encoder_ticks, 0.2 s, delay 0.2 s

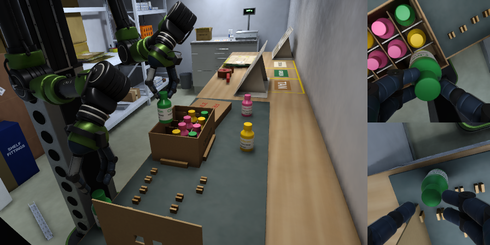R joints 12 -9 110 -50 -96 -100, 379 -392 149, -3 -16 -99, 16 97 -16, 31, tips 0 -24 146, 12 24 147, -12 24 146. L joints -28 13 104 51 -111 107, 421 -70 255, -5 -10 -99, -54 -83 11, 20, tips 0 18 145, 12 -18 147, -12 -18 147. Torso joints 812. Base. Camera 734 -699 496, -33 83 -45, 94 33 -7
2182,1948,3304,1484,955,906,31,0,-24,146,12,24,147,-12,24,146,1729,2193,3236,2629,781,3263,20,0,18,145,12,-18,147,-12,-18,147,812,0,0,2048

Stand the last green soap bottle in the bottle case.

2182,1948,3301,1480,958,907,31,0,-24,146,12,24,146,-12,24,147,1706,2180,3226,2627,791,3247,5,0,4,139,12,-3,142,-12,-5,142,812,0,0,2048
